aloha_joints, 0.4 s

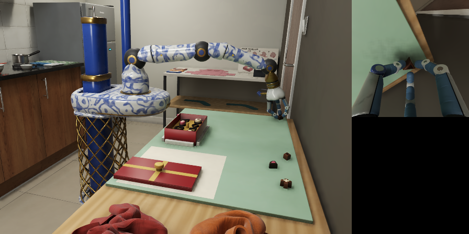R joints -7 76 3 32 3 53 -22, 788 122 36, 31 13 -94, 83 44 34, 24, tips 0 -20 147, 17 10 146, -17 10 147. Torso joints 506. Base. Camera 670 -1344 424, -27 92 -29, 96 28 2
[-0.123, 1.321, 0.049, 0.554, 0.051, 0.932, -0.382, 0.17, 0.000, -0.020, 0.147, 0.017, 0.010, 0.146, -0.017, 0.010, 0.147, 0.506, 0.000, 0.000, 0.000]

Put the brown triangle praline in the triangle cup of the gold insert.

[-0.124, 1.329, 0.049, 0.547, 0.051, 0.929, -0.382, 0.10, 0.000, -0.014, 0.147, 0.013, 0.008, 0.147, -0.012, 0.007, 0.147, 0.506, 0.000, 0.000, 0.000]
